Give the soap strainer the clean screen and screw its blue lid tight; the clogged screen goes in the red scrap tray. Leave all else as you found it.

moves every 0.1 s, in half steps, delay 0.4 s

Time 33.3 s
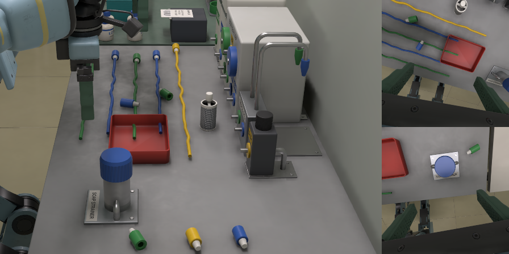C528 R458624502499600499517500401110e412583442 L476612582500600499517499402110e451576652

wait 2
R500500498500504500500
R501502496500508500500
R501504492502512500500
R501506490502518500500e493514493
R502508488502522498500e489512494
R502508488504526499500e489518492
R502510486504530501500e491522491
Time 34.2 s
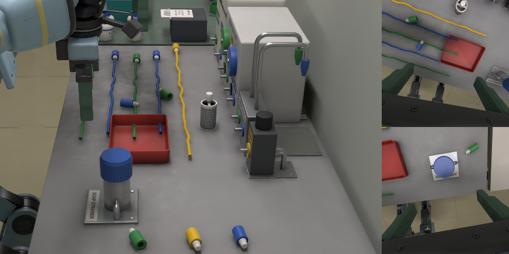C528 R458624501499600500512500401110e412584441 L476612582500600499517499402110e451576652

R504512484504534501500e491524491
R504514486504538501500e493528491
R504516488506540503500e499532492
R506520489506540503500e501534492
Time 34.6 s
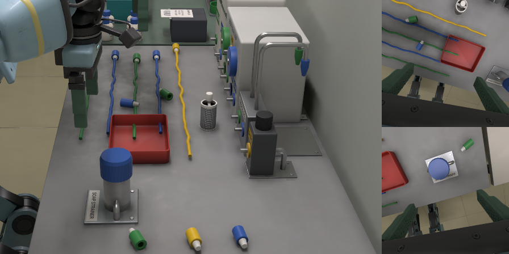C528 R459626498500600503492503400110e410588439 L476612582500600499517499402110e450576652

R507520491506540503500e501534492
R507522493504542503500e503536492
R509522495503544505500e507536493
R510522499503542505500e513534496
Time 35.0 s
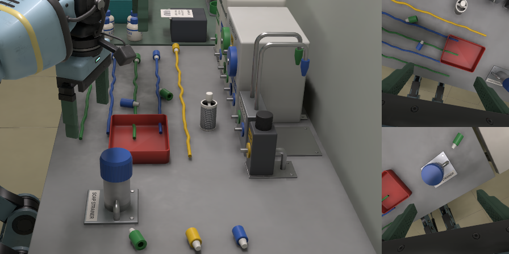C528 R460630495500600507463506407110e409595437 L476612582500600499517499402110e450576652

R512522504503542505500e516532498
R511520506503540507500e520530499
R513518508501540506500e524528500
R513518508499538504500e526522502
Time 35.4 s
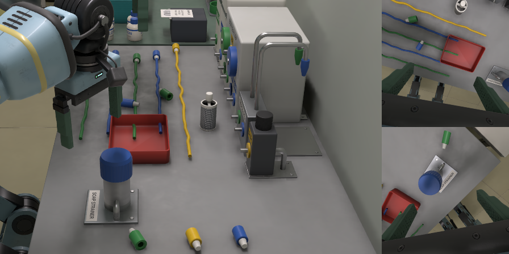C528 R462634494500600510435507424110e411603436 L476612582500600499517499402110e451576652

R513518510497536504500
R514514512497534504500
R514512512495534503500
R513510510495532503500e527510506
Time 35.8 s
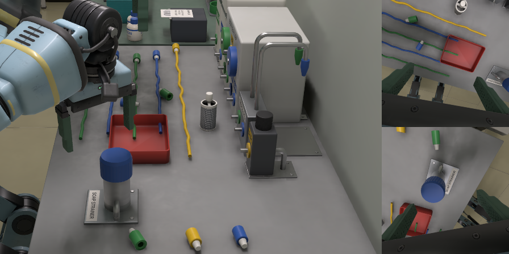C528 R464639496499599511415505447110e415609437 L476612582500600499517499402110e451576652

R511508510496528501500e525506506
R511508510494526501500e521498507 Le498498500
R511508508494524501500e523496507
R513502508492526499500e521492507 Le500502500
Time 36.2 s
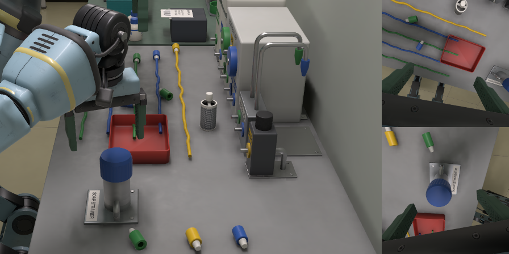C528 R467642499499600508404501471110e422612438 L476612582500600499517499402110e450575652

R509502505494520499500e519494507
R506502503496516499500e516498504
R506502503496512499500
R504502503496510499500
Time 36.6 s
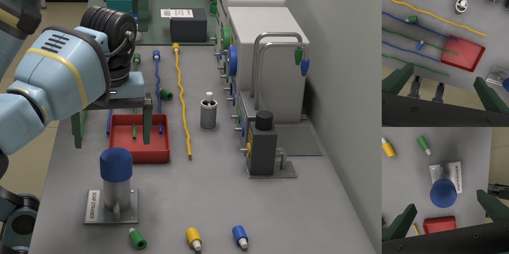C528 R470643500499600504401500489110e426611439 L476612582500600499517499402110e450575652

Re504494503 Le500500498
R502500500
hold
hold
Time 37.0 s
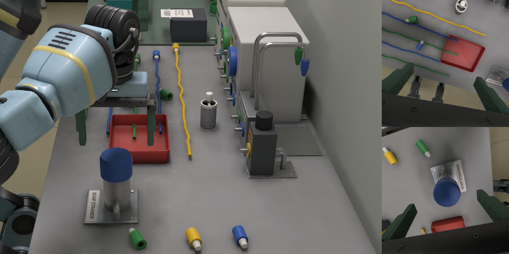C528 R471644501500600500400500499110e429611440 L476612582500600499517499402110e450575652

R496518501500524500481
R494538501500544500470
R494552501500538500500
R496558501500522500500
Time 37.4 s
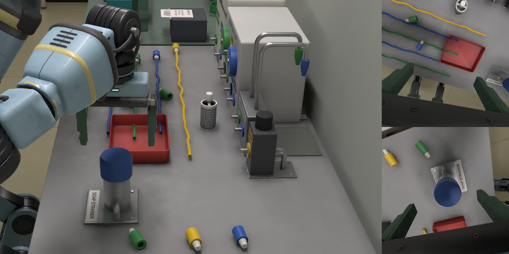C528 R471644501500600500400500500110e429611440 L476612581500600499517499402110e450575652

R500548500500510500500
R500534500500504500460
R500518500500500500460
R500506500500500500460
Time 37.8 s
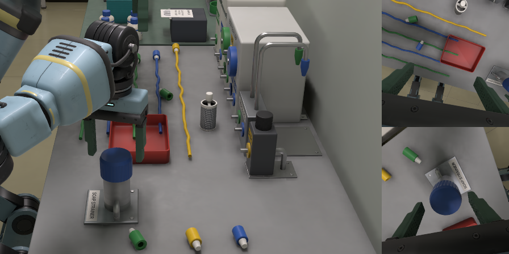C528 R470654501500600500403500525080e426612439 L476612582500600499517499402110e450575652

R500500500500500500490
R500500500500500500490
R500500500500500500490
hold
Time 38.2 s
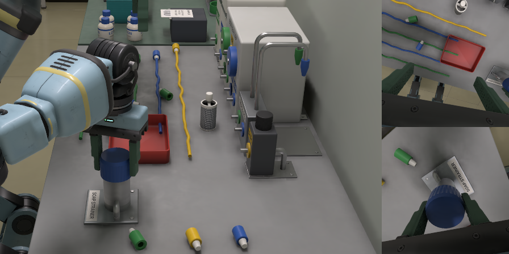C528 R470658501500600500404500527058e426613439 L476612582500600499517499402110e450575652

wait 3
R500500500500454500500
R500500500500408500500
R500500500500388500500
R500500500498388500500
R500500500498390500500
R500500500500390500500
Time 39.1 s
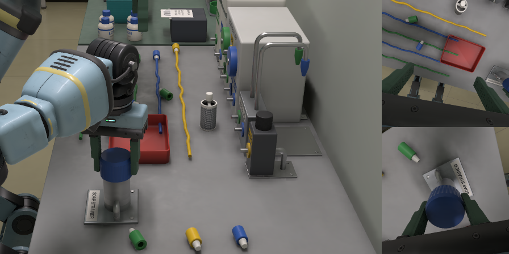C528 R470658501500600500400500494058e426613439 L476612582500600499517499402110e450575652

R500500500500390500500
R500500500498390500500
R500500500498390500500
R500500500498388500500
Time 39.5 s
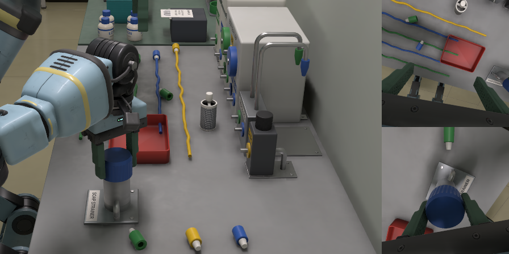C528 R470658501500600500437500422058e426613439 L476612582500600499517499402110e450575652

R500500500498390500500
R500500500498390500500e502494500 Le500500498
R500500500498390500500
R500500500498390500500
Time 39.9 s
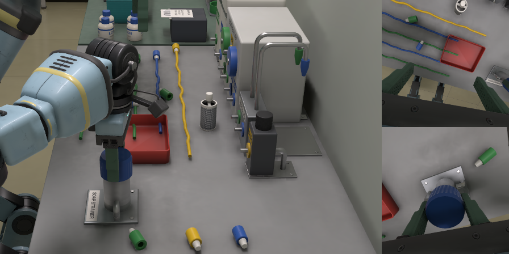C528 R470658501500600500516500401058e425614439 L476612581500600499517499402110e450575652

R500500500498390498500
R500500500498390498500
R500500500496390497500
R500500500498388498500
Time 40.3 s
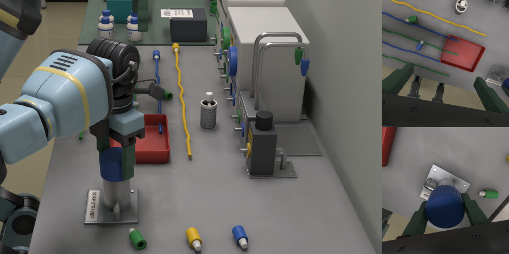C528 R470658501499600501583501445058e425613439 L476612582500600499517499402110e450575652

R500500500498390498500
R500500500500390498500
R500500500500390498500
R500500500500390498500
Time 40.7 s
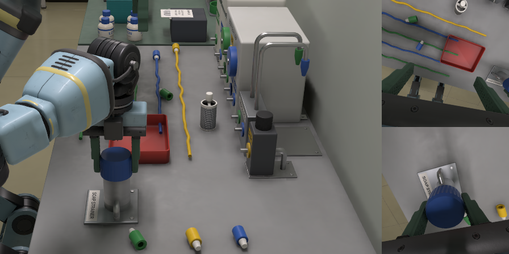C528 R470658501499600500597501524058e426613439 L476612582500600499517499402110e450575652

R500500500500390498500
R500500500500390498500
R500500500500390500500
R500500500500390500500e496492499 Le500502500
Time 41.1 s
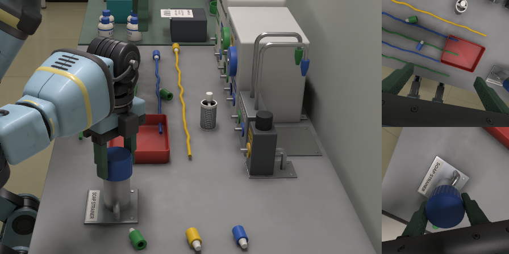C528 R470658501499600499547501588058e426614439 L476612582500600499517499402110e450575652

R500500500500390500500
R500500500500394500500
R500500500500434500500
hold
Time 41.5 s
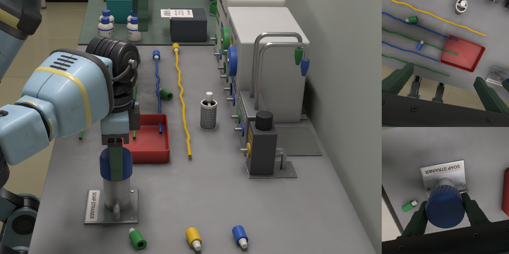C528 R470658501500600500469500595058e426613439 L476612582500600499517499402110e450575652

hold
hold
R500500500500500500510
hold
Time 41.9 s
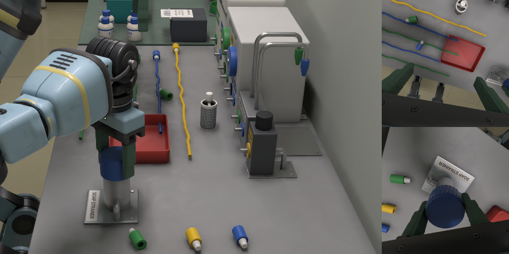C528 R470658501500600500427500568058e426613439 L476612582500600499517499402110e451576652

hold
hold
R500500500500524500500
R500500500500566500500
R500502500500596500500
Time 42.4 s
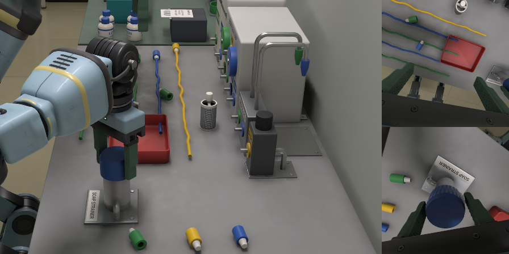C528 R470658501500600500427500568068e426613439 L476612582500600499517499402110e451576652

R500500500500606500500
R500500500502606500500
R500500500502606500500
R500500500500608500500
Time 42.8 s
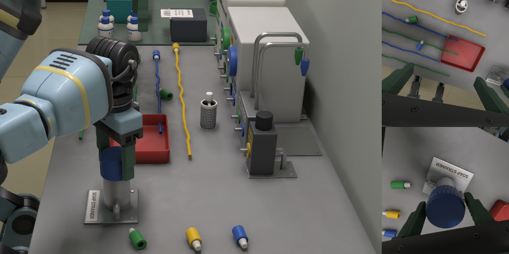C528 R470658501500600500452500588068e426613439 L476612582500600499517499402110e451576652

R500500500500608500500
R500500500500608500500
R500500500500606500500
R500500500502606500500
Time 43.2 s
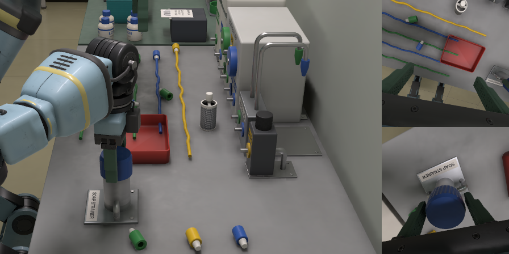C528 R470658501500600500530500595068e426613439 L476612582500600499517499402110e451576652

R500500500502606500500
R500500500500606500500
R500500500500606500500
R500500500502608500500e498494500
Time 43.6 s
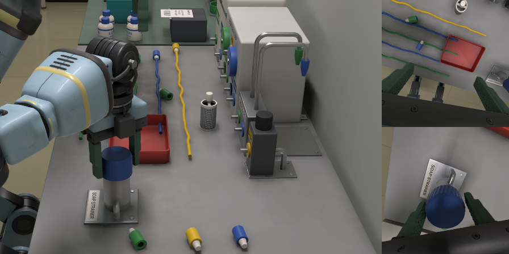C528 R470658501500600500590500544068e426614439 L476612582500600499517499402110e451576652

R500500500502606500500
R500500500500606500500
R500500500500606500500
R500500500500606500500
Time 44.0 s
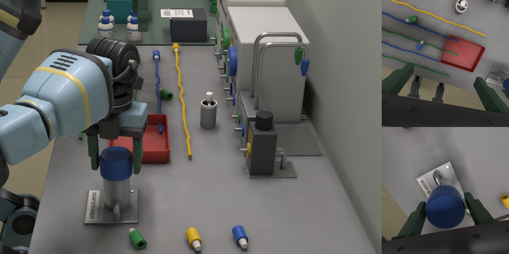C528 R470658501500600500594500466068e426613439 L476612582500600499517499402110e451575652

R500500500502608500500
R500500500502608500500
R500500500500606500500
R500500500500582500500
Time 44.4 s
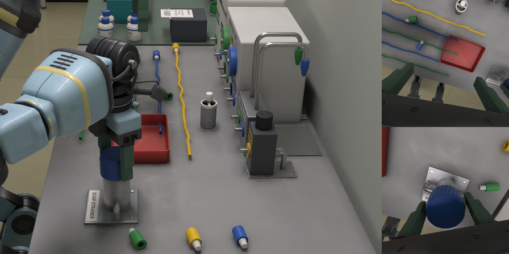C528 R470658501500600499541500409068e426613439 L476612582500600499517499402110e451575652

R500500500500540500500
hold
hold
R500500500500500500460
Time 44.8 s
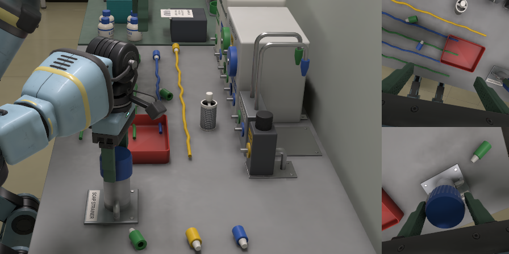C528 R470658501500600499464499407068e426613439 L476612582500600499517499402110e451575652

R500500500500500500460
R500500500500500500460
R500500500500500500490
R500500500500476500490
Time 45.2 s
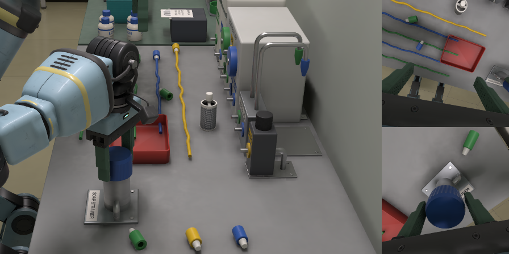C528 R470658501500600499455499411067e426613439 L476612582500600499517499402110e451575652

R500500500500432500490
R500500500500402500500
R500500500500396500500
R500500500500394500500
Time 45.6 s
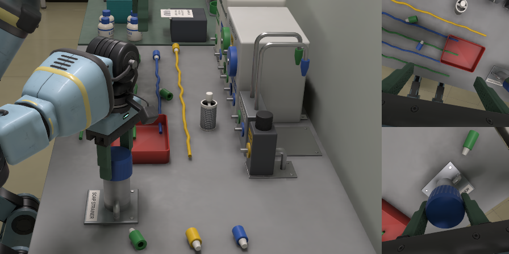C528 R470658501500600499461499408058e426613439 L476612582500600499517499402110e451575652

R500500500498394500500e498494500 Le498500500
R500500500498394500500
R500500500498386500500
R500500500498390500500
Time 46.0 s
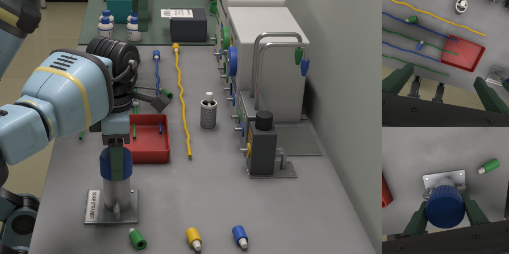C528 R470658501500600500535500406058e426614439 L476612582500600499517499402110e451575652

R500500500498394500500
R500500500498392498500
R500500500498394498500
R500500500498394498500
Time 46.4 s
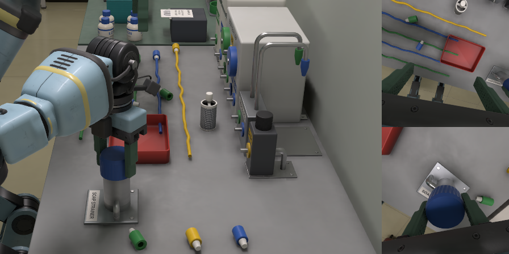C528 R470658501499600500592501460058e426613439 L476612582500600499517499402110e450575652

R500500500500392498500
R500500500500394500500
R500500500500394500500
R500500500500394498500
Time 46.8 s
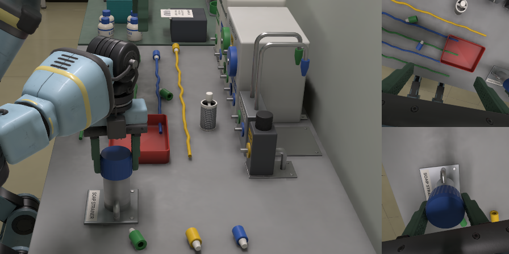C528 R470657501500600500592501538058e426613439 L476612582500600499517499402110e450575652

R500500500500392500500
R500500500500394500500
R500500500500394500500
R500500500498394500500e498492500 Le498500500
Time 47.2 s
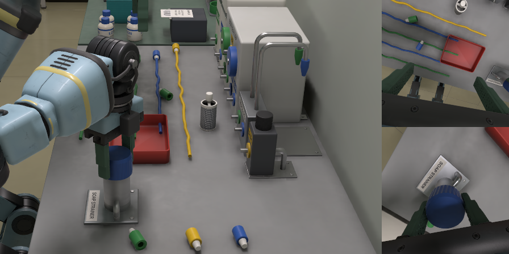C528 R470657501500600500537500593058e426614439 L476612582500600499517499402110e450575652

R500500500498392500500
R500500500498406500500
R500500500498456500500
R500500500498490498500
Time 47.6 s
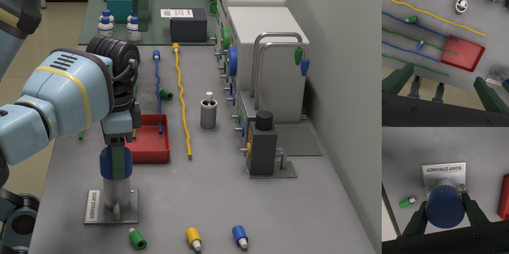C528 R470657501500600500463500593058e426613439 L476612582500600499517499402110e450575652

hold
hold
R500500500500500498510
hold
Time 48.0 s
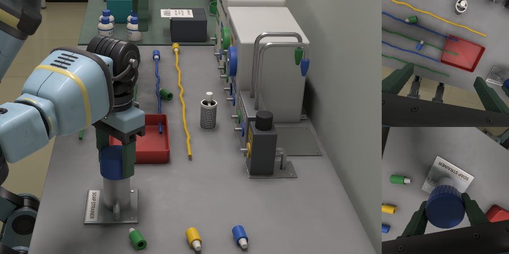C528 R470657501499600500428499569058e426613439 L476612582500600499517499402110e450575652

hold
R500500500498500500500
R500500500498524500500
R502500500500568500500
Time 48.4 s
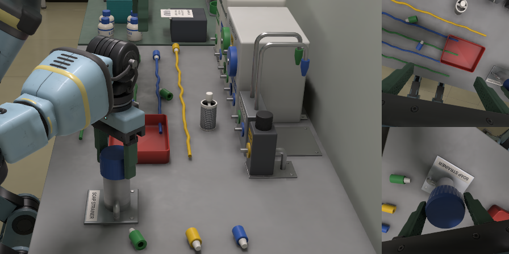C528 R469657501500600501428499569068e425613439 L476612582500600499517499402110e450575652

R500500500502596500500
R500500500502606500500
R500500500500606500500
R500500500500606500500
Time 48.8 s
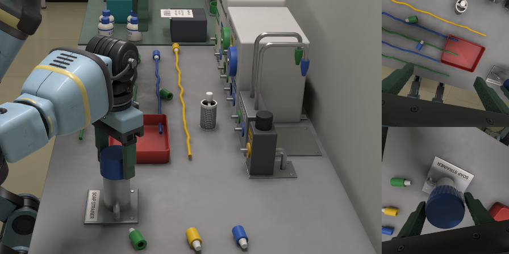C528 R470657501500600500445500584068e426613439 L476612582500600499517499402110e450575652

R500500500500606500500
R500500500500606500500
R500500500502606500500
R500500500502606500500
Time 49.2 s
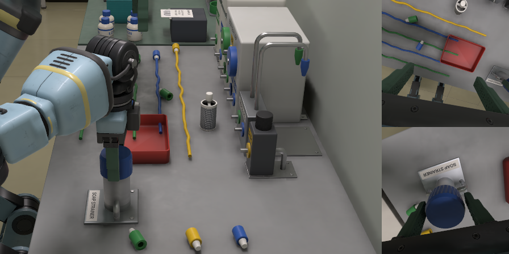C528 R470657501500600500522500598068e426613439 L476612582500600499517499402110e450575652

R500500498500608500500
R500500500500608500500
R500500500502606500500
R500500500502606500500
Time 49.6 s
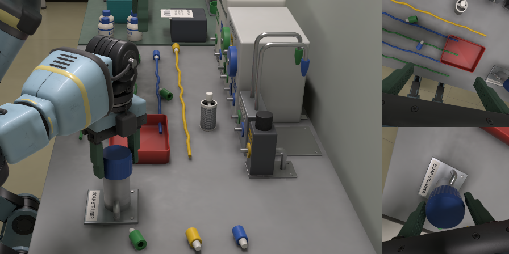C528 R470657501500600500585500552068e426613439 L476612582500600499517499402110e450575652

R500500500500608500500
R500500500500606500500
R500500500502606500500e500494498
R500500500502606500500
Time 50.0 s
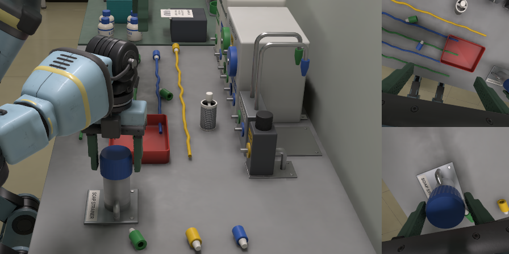C528 R470657501500600500597500475068e426614439 L476612582500600499517499402110e450575652

R500500500500608500500
R500500500500606500500
R500500500502606500500
R500500500502606500500
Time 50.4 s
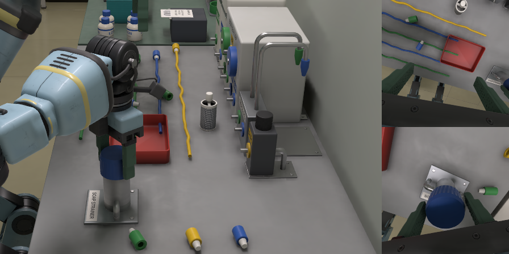C528 R470657501500600500549500413068e426613439 L476612581500600499517499402110e450575652

R500500500500582500500
R500500500500540500500
hold
hold
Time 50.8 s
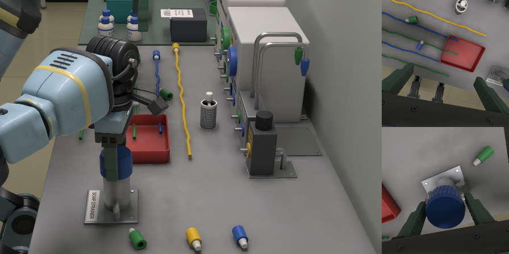C528 R470657501500600500471500404068e426613439 L476612582500600499517499402110e450575652

R498500500500500500460
R500500500500500500460
R500500500500498500460
R500500500500498500490
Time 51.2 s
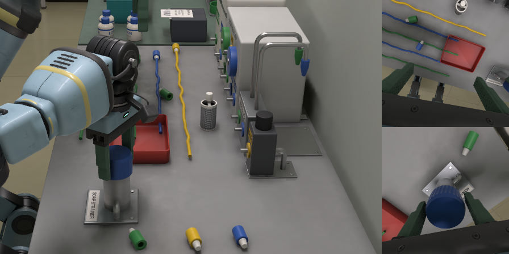C528 R470657501500600500455500411068e426613439 L476612582500600499517499402110e450575652

R500500500500476500490
R500500500500434500490
R500500500500404500500
R500500500498396500500
